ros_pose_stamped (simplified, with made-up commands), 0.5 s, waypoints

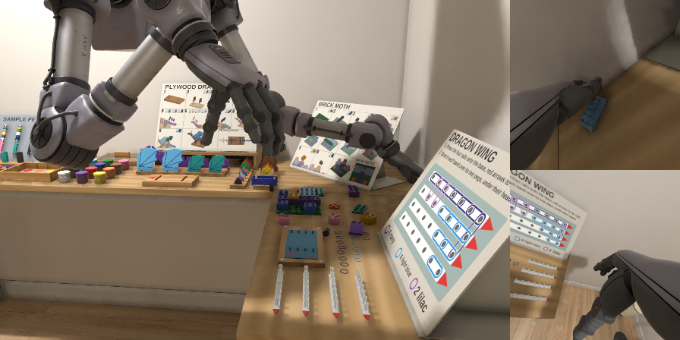R 448 -331 307, 0 0 -100, 100 0 0, 96, tips 15 -12 123, 26 105 124, 5 106 125, -16 106 122, -40 102 103. L 584 376 36, -1 -1 -100, -95 -32 1, 21, tips 62 -94 81, 29 -131 109, 5 -130 121, -18 -121 116, -38 -95 103. Base. Camera 752 -842 414, -47 85 -25, 88 48 -1
right_pose: {position: {x: 0.4478, y: -0.3311, z: 0.3068}, orientation: {x: 0.707, y: 0.707, z: 0.000, w: 0.001}}
right_gripper: {position: 0.0960}
right_thumb: {thumb_x: 0.0150, thumb_y: -0.0121, thumb_z: 0.1231}
right_index: {index_x: 0.0259, index_y: 0.1055, index_z: 0.1244}
right_middle: {middle_x: 0.0050, middle_y: 0.1064, middle_z: 0.1253}
right_ring: {ring_x: -0.0161, ring_y: 0.1062, ring_z: 0.1217}
right_little: {little_x: -0.0397, little_y: 0.1020, little_z: 0.1032}
left_pose: {position: {x: 0.5837, y: 0.3764, z: 0.0358}, orientation: {x: 0.811, y: -0.585, z: -0.002, w: 0.006}}
left_gripper: {position: 0.0211}
left_thumb: {thumb_x: 0.0615, thumb_y: -0.0943, thumb_z: 0.0814}
left_index: {index_x: 0.0287, index_y: -0.1306, index_z: 0.1091}
left_middle: {middle_x: 0.0050, middle_y: -0.1302, middle_z: 0.1208}
left_ring: {ring_x: -0.0175, ring_y: -0.1206, ring_z: 0.1155}
left_little: {little_x: -0.0383, little_y: -0.0955, little_z: 0.1034}
base: {forward: 0.0000, left: 0.0000, turn_left: 0.000}

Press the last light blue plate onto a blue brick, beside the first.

right_pose: {position: {x: 0.4505, y: -0.3302, z: 0.3075}, orientation: {x: 0.707, y: 0.707, z: 0.001, w: 0.002}}
right_thumb: {thumb_x: 0.0150, thumb_y: -0.0120, thumb_z: 0.1231}
right_index: {index_x: 0.0259, index_y: 0.1054, index_z: 0.1244}
right_middle: {middle_x: 0.0050, middle_y: 0.1063, middle_z: 0.1253}
right_ring: {ring_x: -0.0161, ring_y: 0.1062, ring_z: 0.1218}
left_pose: {position: {x: 0.5925, y: 0.3791, z: 0.0408}, orientation: {x: 0.811, y: -0.585, z: 0.002, w: 0.001}}
left_gripper: {position: 0.0000}
left_thumb: {thumb_x: 0.0408, thumb_y: -0.0832, thumb_z: 0.0932}
left_index: {index_x: 0.0269, index_y: -0.1166, index_z: 0.1185}
left_middle: {middle_x: 0.0050, middle_y: -0.0437, middle_z: 0.0873}
left_ring: {ring_x: -0.0110, ring_y: -0.0454, ring_z: 0.0909}
left_little: {little_x: -0.0299, little_y: -0.0524, little_z: 0.0907}
base: {forward: 0.0004, left: 0.0001, turn_left: -0.001}
